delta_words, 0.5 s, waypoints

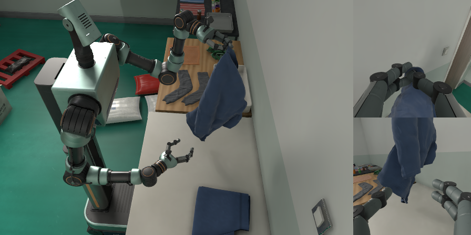R 50 1065 769, 68 3 73, 73 0 -68, 69, tips 0 -44 145, 12 42 146, -12 42 147. L 218 636 961, 77 20 -61, -62 0 -78, 0, tips 0 -2 144, 12 -8 149, -12 -8 142. Base. Camera 1336, 1 74 67, 100 -1 0

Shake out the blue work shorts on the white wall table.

R right 5 away 5 cw 1 tipright 1 open 1t500500500i500501500m500501500 L left 1 up 1 near 14 tipaway 0t500474481i500532482m500506497 B500500500
